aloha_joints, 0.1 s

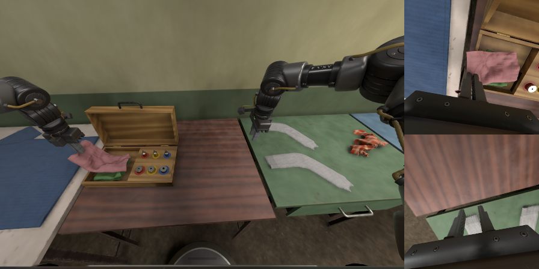R joints 112 24 -124 89 -65 20 -118, 583 -245 172, 0 0 -100, 100 1 0, 29. L joints 116 57 -133 81 -71 16 -68, 513 553 149, 0 0 -100, 1 -100 0, 4. Torso joints 752. Base. Head 0 45. Camera 132 0 631, 71 0 -71, 0 -100 0
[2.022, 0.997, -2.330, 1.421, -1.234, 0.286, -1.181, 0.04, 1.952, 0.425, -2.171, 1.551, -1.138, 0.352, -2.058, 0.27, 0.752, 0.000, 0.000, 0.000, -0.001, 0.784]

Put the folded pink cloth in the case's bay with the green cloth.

[2.020, 0.998, -2.319, 1.469, -1.240, 0.252, -1.112, 0.00, 1.951, 0.426, -2.171, 1.551, -1.138, 0.351, -2.059, 0.27, 0.752, 0.000, 0.000, 0.000, 0.002, 0.785]
